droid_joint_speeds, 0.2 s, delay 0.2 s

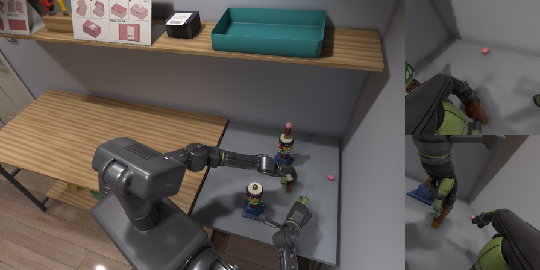R joints 10 35 -35 103 -14 -35 62, 531 -180 831, 49 17 -86, 87 1 49, 96, tips 15 -12 123, 24 106 124, 6 106 125, -10 40 66, -21 39 59. L joints 68 -5 -97 39 55 -35 61, 634 -88 814, -3 -25 -97, -99 10 0, 23, tips 15 -29 124, 24 -67 125, 6 -66 125, -10 -40 62, -21 -39 56. Torso joints 463. Base. Camera -50 -356 1889, 44 54 -72, 69 -71 -11

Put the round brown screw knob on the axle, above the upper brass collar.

[0.00, 0.00, 0.00, 0.00, 0.00, 0.00, 0.00, 0.00, 0.000, 0.000, 0.000, 0.000, 0.000, 0.000, 0.000, 0.000, 0.000, 0.000, 0.000, 0.000, 0.000, 0.000, 0.000, 0.29, 0.55, 0.10, 1.25, -0.27, -0.60, 0.54, 0.92, 0.002, -0.011, -0.006, -0.001, 0.006, -0.001, -0.002, 0.012, -0.004, 0.000, -0.004, -0.009, -0.003, -0.003, -0.010, 0.000, 0.000, 0.000, 0.00]
